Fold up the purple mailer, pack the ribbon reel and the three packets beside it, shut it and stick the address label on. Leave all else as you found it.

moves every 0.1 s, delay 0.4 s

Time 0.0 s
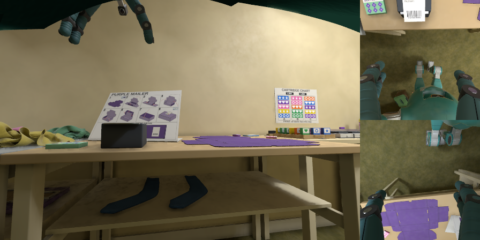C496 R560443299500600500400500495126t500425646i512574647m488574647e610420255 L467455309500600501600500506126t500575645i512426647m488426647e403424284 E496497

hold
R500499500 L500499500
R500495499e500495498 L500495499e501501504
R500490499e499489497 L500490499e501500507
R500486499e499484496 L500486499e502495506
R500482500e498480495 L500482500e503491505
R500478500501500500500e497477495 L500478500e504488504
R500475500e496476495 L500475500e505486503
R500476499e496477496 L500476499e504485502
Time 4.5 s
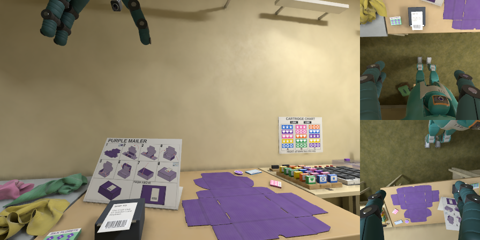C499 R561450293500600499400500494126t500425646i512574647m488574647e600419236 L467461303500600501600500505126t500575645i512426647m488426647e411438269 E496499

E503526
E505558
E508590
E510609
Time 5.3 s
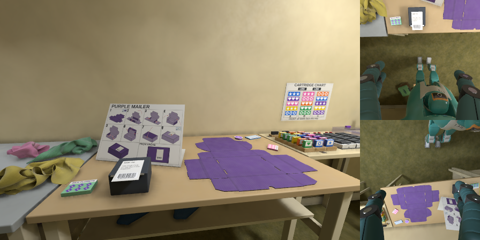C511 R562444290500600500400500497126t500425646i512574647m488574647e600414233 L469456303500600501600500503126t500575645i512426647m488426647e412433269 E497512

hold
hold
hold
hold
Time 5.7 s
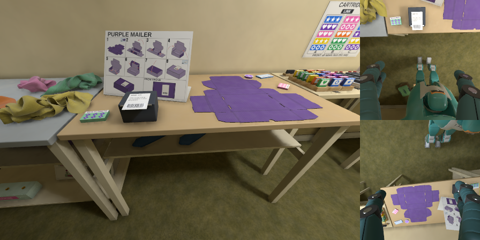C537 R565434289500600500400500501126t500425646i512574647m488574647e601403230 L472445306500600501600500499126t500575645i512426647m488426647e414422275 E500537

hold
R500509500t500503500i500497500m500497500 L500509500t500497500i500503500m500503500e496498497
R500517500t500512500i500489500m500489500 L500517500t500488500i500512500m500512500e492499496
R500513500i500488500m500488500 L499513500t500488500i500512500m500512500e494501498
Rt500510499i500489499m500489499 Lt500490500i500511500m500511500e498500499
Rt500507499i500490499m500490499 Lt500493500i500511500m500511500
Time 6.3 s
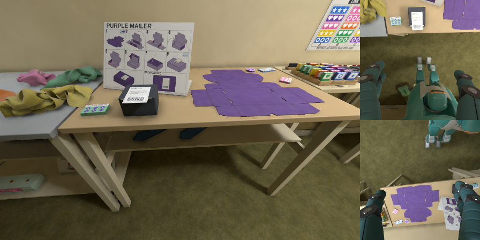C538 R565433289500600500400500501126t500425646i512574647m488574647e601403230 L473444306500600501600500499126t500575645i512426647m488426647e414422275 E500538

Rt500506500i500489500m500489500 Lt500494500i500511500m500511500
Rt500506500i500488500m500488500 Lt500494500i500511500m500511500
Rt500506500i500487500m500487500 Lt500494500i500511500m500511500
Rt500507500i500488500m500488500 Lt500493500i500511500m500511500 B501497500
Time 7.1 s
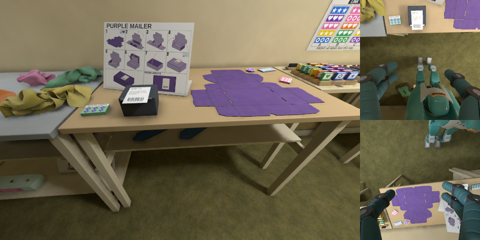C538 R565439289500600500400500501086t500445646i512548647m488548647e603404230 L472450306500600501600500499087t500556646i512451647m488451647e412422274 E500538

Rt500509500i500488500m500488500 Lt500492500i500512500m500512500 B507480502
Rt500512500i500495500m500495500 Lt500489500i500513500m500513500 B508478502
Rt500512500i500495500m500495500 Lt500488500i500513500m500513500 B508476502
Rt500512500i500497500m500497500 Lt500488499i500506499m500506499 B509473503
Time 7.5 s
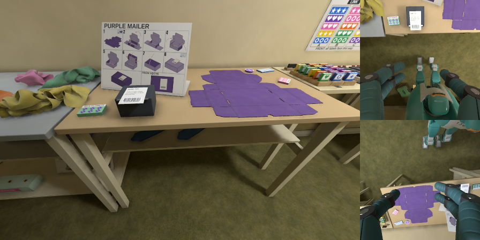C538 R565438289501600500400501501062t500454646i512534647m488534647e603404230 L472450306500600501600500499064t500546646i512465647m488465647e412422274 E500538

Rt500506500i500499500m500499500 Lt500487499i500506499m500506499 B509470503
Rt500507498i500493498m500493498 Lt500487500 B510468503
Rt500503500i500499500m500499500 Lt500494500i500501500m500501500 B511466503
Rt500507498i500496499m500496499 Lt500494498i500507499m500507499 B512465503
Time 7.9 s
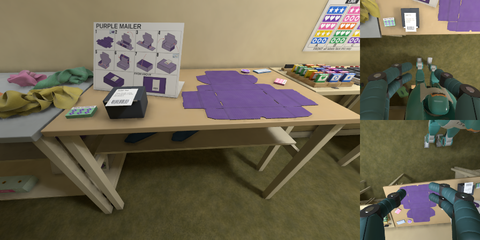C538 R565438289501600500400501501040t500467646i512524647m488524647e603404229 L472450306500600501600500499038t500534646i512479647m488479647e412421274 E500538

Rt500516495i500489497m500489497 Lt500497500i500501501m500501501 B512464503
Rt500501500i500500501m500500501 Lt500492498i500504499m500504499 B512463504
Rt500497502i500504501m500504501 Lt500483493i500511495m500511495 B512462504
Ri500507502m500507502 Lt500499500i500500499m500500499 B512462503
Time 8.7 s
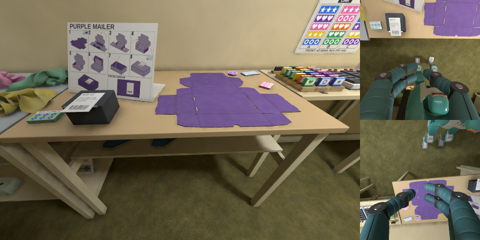C538 R565438289500600500400500501019t500481644i512517646m488517646e603404230 L472450306500600501600500499005t500512643i512490645m488490645e412421274 E500538

B512465503
B511466503
B510468503
B510470503
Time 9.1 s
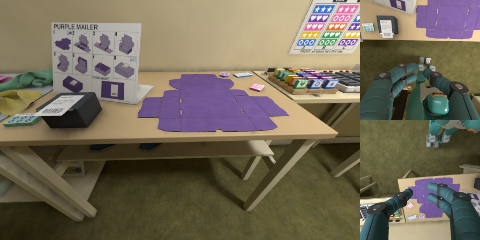C538 R565438289500600500400500501025t500478645i512521646m488521646e605404230 L472450306500600501600500499011t500515645i512487646m488487646e413421274 E500538

B509473503
B508475502
B507478502
B506481502
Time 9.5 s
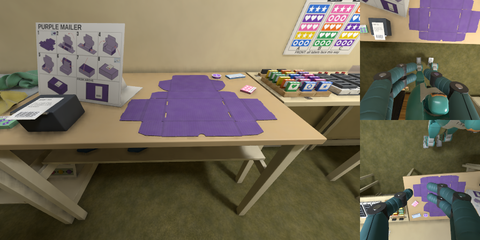C538 R565438289500600500400500501025t500478645i512521646m488521646e602404229 L472450306500600501600500499013t500516645i512486647m488486647e411421274 E500538

B505484502
B504487501
B504490501
B503493500
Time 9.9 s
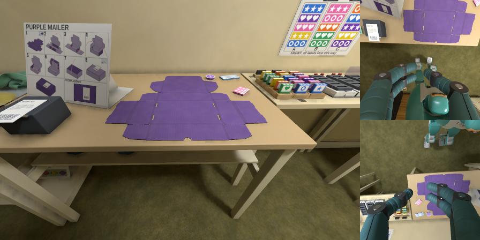C538 R565438289500600500400500501025t500478645i512521646m488521646e602404229 L472450306500600501600500499013t500516645i512486647m488486647e411421274 E500538

hold
hold
hold
hold
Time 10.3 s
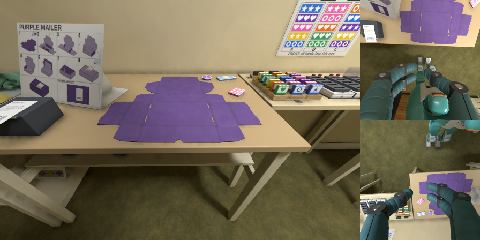C538 R565438289500600500400500501025t500478645i512521646m488521646e603404230 L472450306500600501600500499013t500516645i512486647m488486647e412421274 E500538

R502500501
R506498501501500501500
R510495500503500502500
R514493500504499503500e510503490
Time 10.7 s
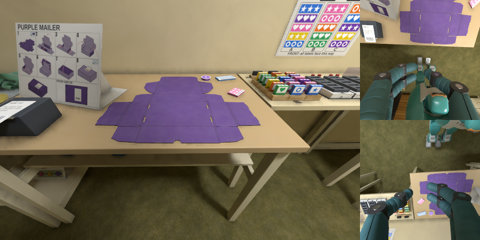C538 R565438289500600500400500501025t500478645i512521647m488521646e603404230 L472450306500600501600500499013t500516645i512486647m488486647e412421274 E500538

R518492500505499504500e512504488
R522490500506499505500e516507486
R527489499507499506500e519509485
R531490499508498507500e521512483
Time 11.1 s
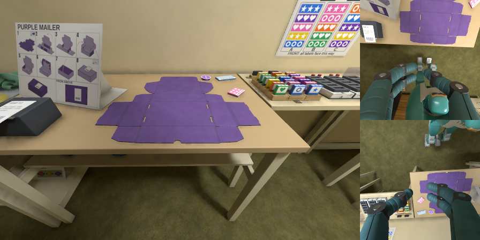C538 R566438289499600501400499501025t500478645i512521647m488521647e604405228 L472450306500600501600500499013t500516645i512486647m488486647e411421274 E500538

R533492499509497508500e523515483
R535494499509497508500e524519484
R537495499510496509500e525523484
R538500500511494510500e526529487
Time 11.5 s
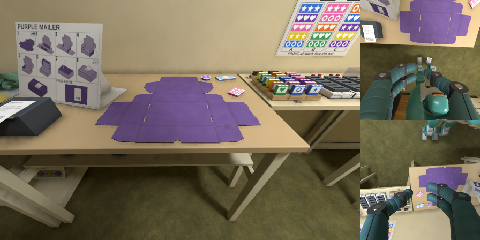C538 R577433289491599511400491499025t500478645i512521647m488521647e611407222 L472449306500600501600500499013t500516645i512486647m488486647e411421274 E500538

R537504502512493510500e526533490
R535509505512493510500e525537494
R532514508512491510500
R527519512512490510500
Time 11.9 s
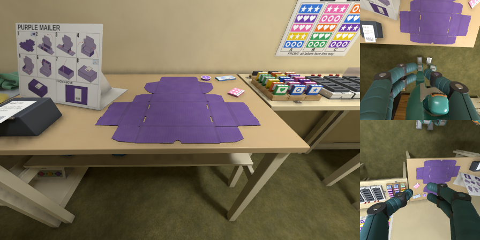C538 R592430289477594524403479491025t500478645i512521647m488521647e622416215 L472450306500600501600500499013t500516645i512486647m488486647e412422274 E500538

R519523517512489510500e517546511
R511526523513488510500e514549521
R504530533513488511500e509550528
R501535544507496511500e501545533
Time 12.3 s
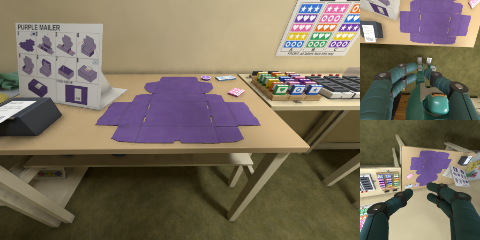C538 R607434291459583537409467475025t500478645i512521647m488521647e633432212 L472450306500600501600500499013t500516645i512486647m488486647e411421274 E500538

R500546557499507510500e495543540
R497556566492516507500e490536540
R494570565486520503500e487529535
R491581559484520500500
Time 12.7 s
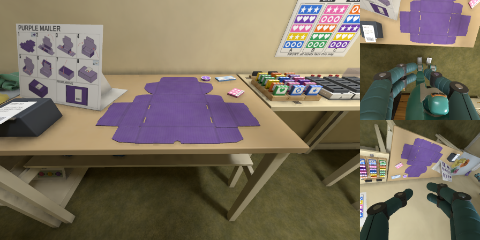C538 R612443299442569543420461455025t500478645i512521647m488521647e638453219 L472450305500600501600500499013t500516645i512486647m488486647e412422274 E500538

R487581552485519496500
R481580545487517493500
R476577540490514491500e479520528
R473571535492512490500e478516527
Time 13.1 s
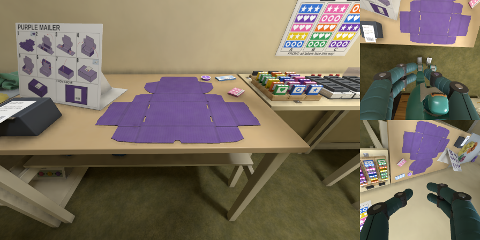C538 R611470329441566547419448472026t500478645i512521647m488521647e635469237 L472450306500600501600500499013t500516645i512486647m488486647e412422274 E500538

R471564530494510488500e477514525
R468559525497507487500e476514524
R468550523499505487500e476511522
R468543520501503488500e476509521
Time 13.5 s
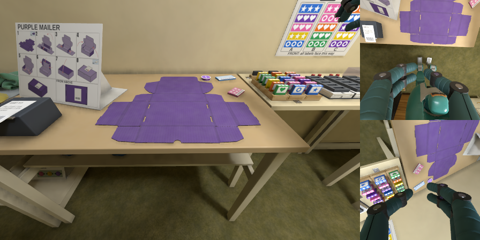C538 R604501347456578545413451499026t500478645i512521647m488521647e626479252 L472450306500600501600500499013t500516645i512486647m488486647e411421274 E500538

R467537517503501488500e476508518
R468529516505500489500e477506516
R469524514505499490500e478504515
R470522511505497491500e479504513
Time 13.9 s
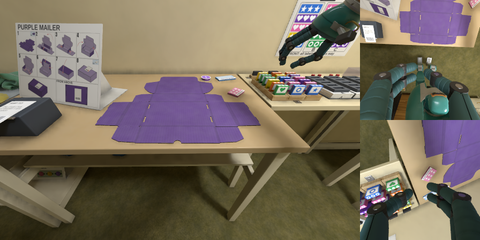C538 R589531362478588543406470513026t500478645i512521647m488521647e615485263 L472450306500600501600500499013t500516645i512486647m488486647e412421274 E500538

R472515510505496492500e481503511
R475511509505497493500e483501510
R478511506505497494500e485502508
R481507506505497495500e488501506
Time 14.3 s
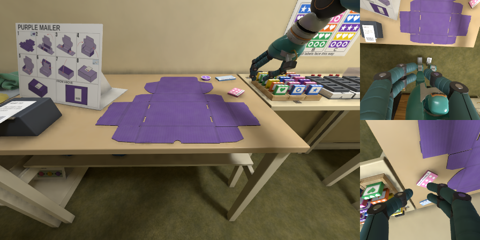C538 R575545369492588548402485511026t500478645i512521647m488521647e604487271 L472450306500600501600500499013t500516645i512486647m488486647e412421274 E500538

R485504504503497496500e490500505
R490505502502498498500e493501503
R493501502502499499500e497500502
hold
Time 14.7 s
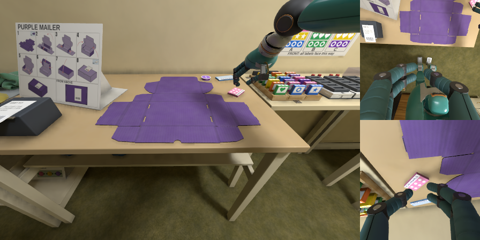C538 R564550373499584554400496505026t500478645i512521647m488521647e597488276 L472450306500600501600500499013t500516645i512486647m488486647e412421274 E500538

hold
hold
hold
hold
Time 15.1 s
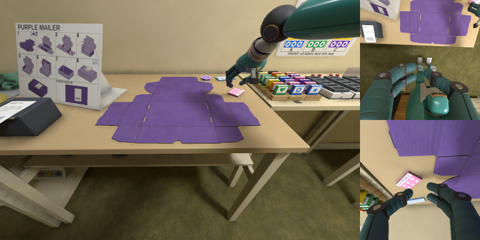C538 R558552375501582557400500502026t500478645i512521647m488521647e593488277 L472450306500600501600500499013t500516645i512486647m488486647e412421274 E500538

R500501500
hold
R500501500
hold
hold
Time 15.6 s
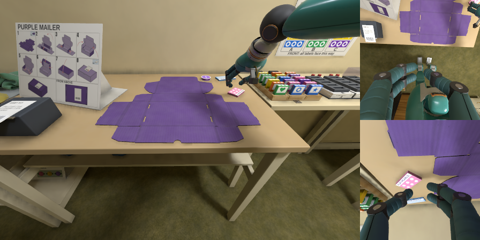C538 R558552375501582557400500502026t500478645i512521647m488521647e593488277 L472450306500600501600500499013t500516645i512486647m488486647e412421274 E500538

hold
L501501500
L503502500499500498500
L506505501498501496500
L509508501496502494500e499504502
L512511501495502492500e499505502
L516512501494502489500e498507503
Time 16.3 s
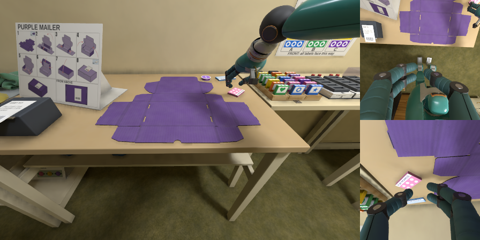C538 R558552375501582557400500502026t500478645i512521647m488521647e593489277 L473450306500600501600500499013t500516645i512486647m488486647e412421274 E500538

L520513501493502486500e497509504
L523516503492502484500e497513506
L526513504492501482500e497514505
R501498501 L528512505492499479500e496515505
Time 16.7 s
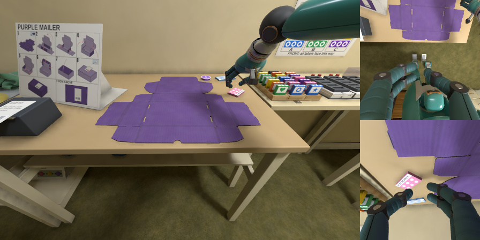C538 R558552375501582558400500502026t500478645i512521647m488521647e593489277 L478454306511599494599489496013t500516645i512486647m488486647e411424275 E500538

L529512507491497477500e495518506
L529511512490495476500e495520506
L529508517491493475500e495520505
L527506523491489474500e494522505
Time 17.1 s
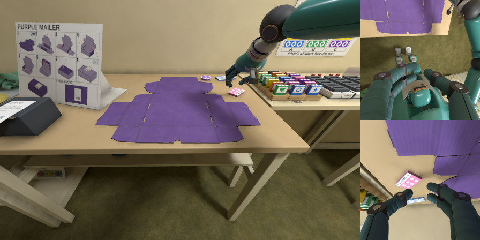C538 R558552375501582558400500502026t500478645i512521647m488521647e593489277 L489459306535592481593464497013t500516645i512486647m488486647e410429277 E500538

L523506530491485473500e493524504
L518508538492481474500e492525503
L510510547492477476500e492525502
L502517555491474478500e492528502
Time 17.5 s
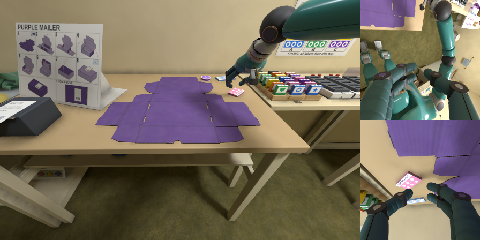C538 R558552375501582557400500502026t500478645i512521647m488521647e593489277 L503463312567570473574434512013t500516645i512486647m488486647e409437280 E500538

L491523562491470480500e492528501
L480533566491466484500e491529499
L468543566491464489500e491528497
L457555564489463493500e492529497
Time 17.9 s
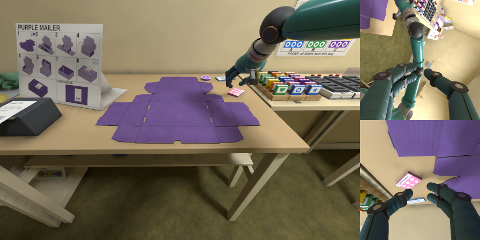C538 R558552375501582557400500502026t500478645i512521647m488521647e593489277 L511466330593536490537416540013t500516645i512486647m488486647e406447282 E500538

L449563558487462496500e493528497
L446566550486463498500e496526497
L448563541485464500500
L452557533484465500500
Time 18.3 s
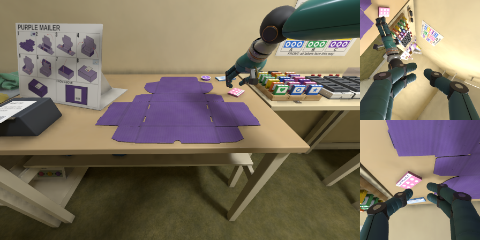C538 R558552375501582557400500502026t500478645i512521647m488521647e593489277 L501481361592518535492421560013t500516645i512486647m488486647e403460282 E500538

L457551525484466499500
L463545518485467498500e511519503
L466541511485468498500e513519503
L469540503485471497500
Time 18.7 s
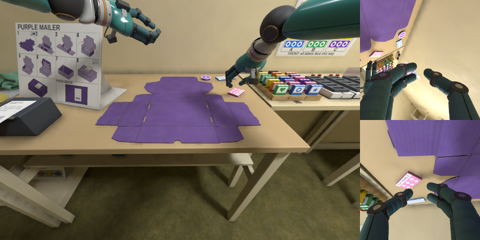C538 R558552375501582558400500502026t500478645i512521647m488521647e593489277 L478509383562528573456436563013t500516645i512486647m488486647e402471281 E500538

L472536497486472497500
L476535492486473498500
L480528489488474497500
L483522487490476497500
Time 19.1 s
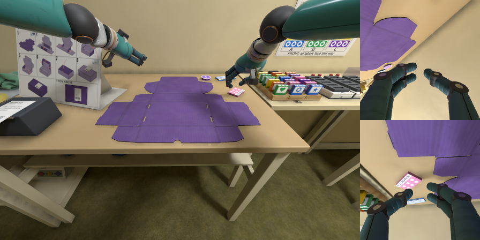C538 R558552375501582557400500502026t500478645i512521647m488521647e593489277 L461529391524547585427451548013t500516645i512486647m488486647e407479282 E500538

L487518485491477497500
L492512485492479496500
L495508486493481496500
L497506487494483497500
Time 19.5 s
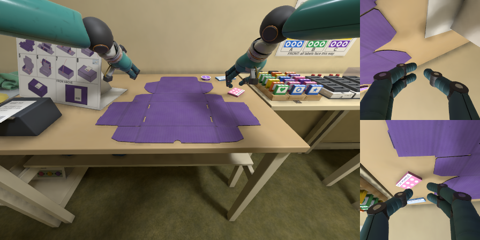C538 R558552375501582557400500502026t500478645i512521647m488521647e593489277 L450544387494563578410462523013t500516645i512486647m488486647e413484283 E500538

L499504489496485497500
L499503490497488498500
L499502492497490498500
L500501494498493499500
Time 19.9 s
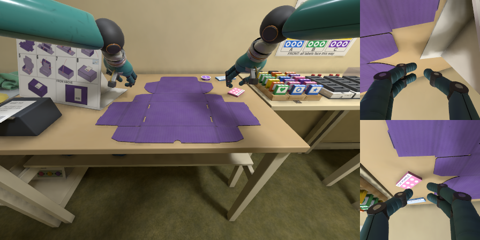C538 R558552375501582557400500502026t500478645i512521647m488521647e593489277 L446549382477571566405468502013t500516645i512486647m488486647e418486284 E500538

L500500496499496500500
L500500498499498500500
hold
hold
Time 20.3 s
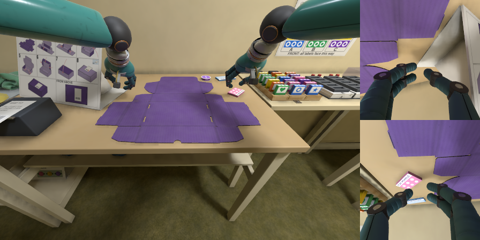C538 R558552375501582557400500502026t500478645i512521647m488521647e593489277 L445551377468576556405472484013t500516645i512486647m488486647e421487285 E500538

hold
R500515499 L502513499
R501529498 L504524499
R501532497 L504526498
R501523498500499500500 L503518500
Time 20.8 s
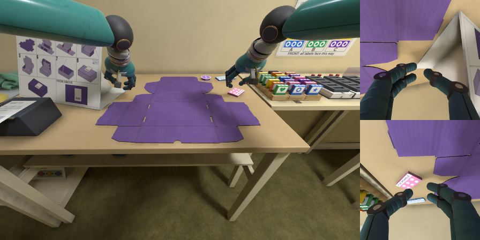C538 R558552375501582557400500502026t500478645i512521647m488521647e593489277 L445551376466577554406472482013t500516645i512486647m488486647e422487285 E500538

R500512499 L501510499
R500505499
L500500500
hold
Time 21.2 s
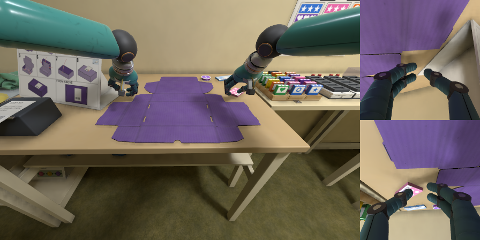C538 R559562374501582557400500502026t500478645i512521647m488521647e591493277 L446559375466577554406472482013t500516645i512486647m488486647e426491284 E500538

hold
hold
R500501501 L499500501
hold
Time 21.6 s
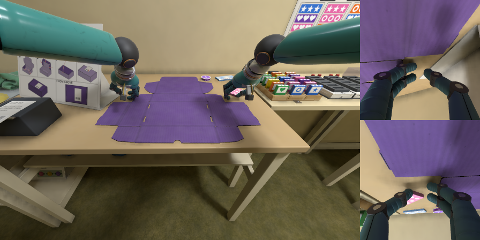C538 R559565374500582557400500501026t500478645i512521647m488521647e590495276 L446561375466577554406472482013t500516645i512486647m488486647e427493284 E500538

R500501501 L500501500
hold
hold
R500502501i500501501 L500500501
hold
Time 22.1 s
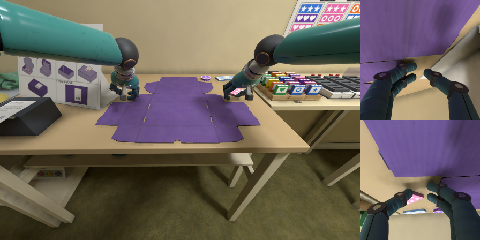C538 R559565374500582557400500501025t500478645i512520646m488521647e590495276 L446562376466577554406472482013t500516645i512486647m488486647e428493284 E500538

Ri500502501 L500500501
hold
R501502500
Ri500503501
